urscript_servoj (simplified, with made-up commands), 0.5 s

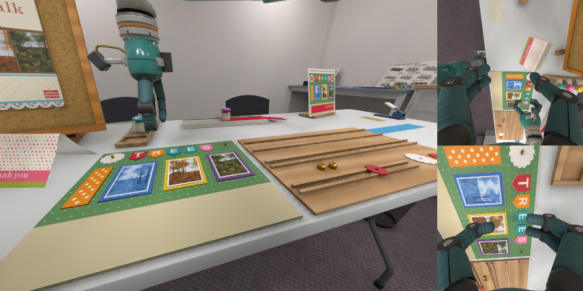R joints 116 34 -77 88 91 -88 78, 502 31 844, 2 1 -100, 100 1 2, 46, tips 0 -32 130, 12 31 131, -12 31 131. L joints 154 97 -99 118 -60 99 52, 399 294 1044, 1 0 -100, 100 0 1, 67, tips 0 43 146, 12 -41 146, -12 -41 146. Torso joints 374. Base. Head -14 24. Camera 183 -23 930, 89 -23 -41, -25 -97 0
right: servoj([2.0252, 0.6017, -1.3395, 1.5395, 1.5946, -1.5284, 1.3689])
right: rq_move(161)
right: set_thumb([0.000, -0.032, 0.130])
right: set_index([0.012, 0.031, 0.131])
right: set_middle([-0.012, 0.031, 0.131])
left: servoj([2.6857, 1.6925, -1.7228, 2.0566, -1.0522, 1.7364, 0.9031])
left: rq_move(120)
left: set_thumb([0.000, 0.043, 0.146])
left: set_index([0.012, -0.041, 0.146])
left: set_middle([-0.012, -0.041, 0.146])
set_torso([0.374])
set_base([0.000, 0.000, 0.0000])
set_head([-0.2495, 0.4190])

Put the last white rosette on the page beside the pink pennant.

right: servoj([1.9057, 1.0609, -1.3001, 1.9829, 1.6138, -1.5108, 1.3417])
right: rq_move(160)
right: set_middle([-0.012, 0.032, 0.131])
left: servoj([2.6858, 1.6922, -1.7228, 2.0563, -1.0520, 1.7378, 0.9035])
left: rq_move(118)
left: set_index([0.012, -0.042, 0.146])
left: set_middle([-0.012, -0.042, 0.146])
